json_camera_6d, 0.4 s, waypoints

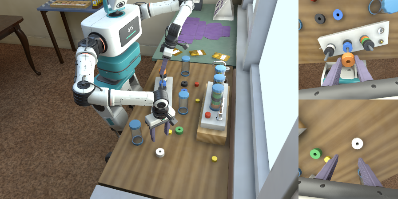R 51 175 1112, 2 68 73, -87 37 -32, 64. L 77 -173 1348, -20 70 69, -19 66 -73, 40. Base. Camera 946, -7 -75 -66
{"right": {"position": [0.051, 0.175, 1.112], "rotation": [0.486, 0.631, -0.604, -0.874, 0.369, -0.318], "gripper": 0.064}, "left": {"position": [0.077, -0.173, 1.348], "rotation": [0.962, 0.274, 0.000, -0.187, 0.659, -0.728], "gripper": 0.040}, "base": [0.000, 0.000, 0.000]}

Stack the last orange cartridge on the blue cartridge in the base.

{"right": {"position": [0.050, 0.233, 1.092], "rotation": [0.486, 0.647, -0.587, -0.874, 0.366, -0.319], "gripper": 0.064}, "left": {"position": [0.078, -0.171, 1.350], "rotation": [0.962, 0.274, -0.001, -0.188, 0.658, -0.729], "gripper": 0.030}, "base": [0.000, 0.000, 0.000]}
